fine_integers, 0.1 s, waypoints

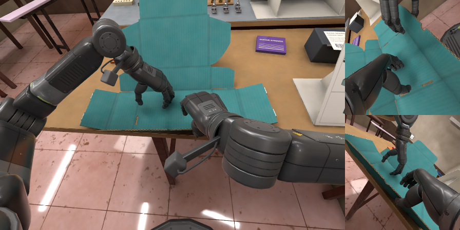R 418 99 846, 27 22 -94, 72 60 35, 42, tips 14 16 125, 21 73 125, 4 73 126, -12 74 122, -27 76 109. L 474 243 805, -7 19 -98, -34 92 20, 62, tips 15 -9 124, 20 -84 126, 4 -87 125, -12 -86 121, -28 -87 109. Base. Head 21 41. Camera 185 32 1203, 53 27 -80, 35 -93 -8
41825,9893,84605,12462,26765,4805,4187,1422,1598,12485,2072,7286,12547,435,7285,12552,-1219,7429,12161,-2745,7564,10936,47383,24257,80524,5389,-30446,-3157,6169,1473,-891,12447,2043,-8438,12559,371,-8681,12518,-1212,-8578,12135,-2766,-8750,10916,0,0,0,3677,7164

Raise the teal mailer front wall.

45503,10803,85056,13716,27057,2608,2590,1619,2749,12414,2073,7303,12570,431,7386,12560,-1221,7419,12161,-2737,7610,10859,47208,24150,79795,5299,-30322,-3434,7060,1526,-819,12476,2154,-9842,12454,386,-9102,12583,-1218,-8517,12141,-2753,-8684,10964,-57,-74,-2,3654,7170
